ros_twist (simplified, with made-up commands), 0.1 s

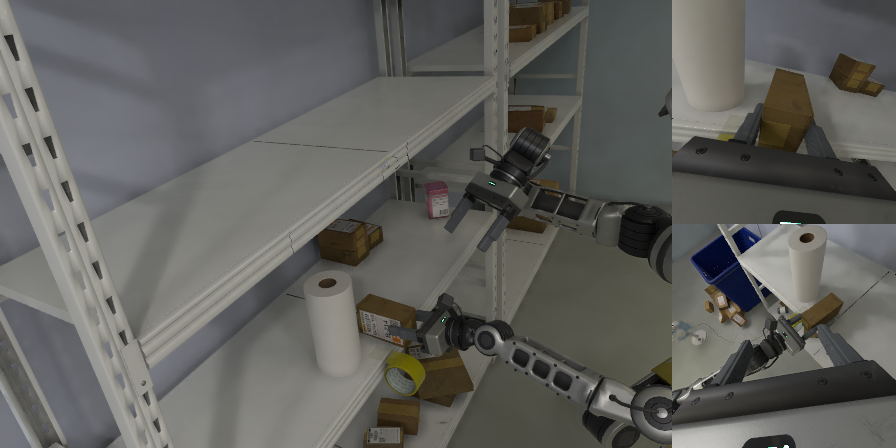R 431 -266 850, 73 13 -67, 17 -99 -1, 90. L 561 -319 647, 59 -79 -18, -80 -59 0, 51. Camera 874 564 1360, -20 -88 -44, -95 28 -13

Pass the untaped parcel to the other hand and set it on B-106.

right_twist: {linear: {x: 0.005, y: 0.001, z: -0.005}, angular: {x: 0.00, y: 0.00, z: 0.13}}
right_gripper: {position: 0.091}
left_twist: {linear: {x: -0.004, y: 0.009, z: 0.024}, angular: {x: 0.00, y: 0.00, z: 0.00}}
left_gripper: {position: 0.046}
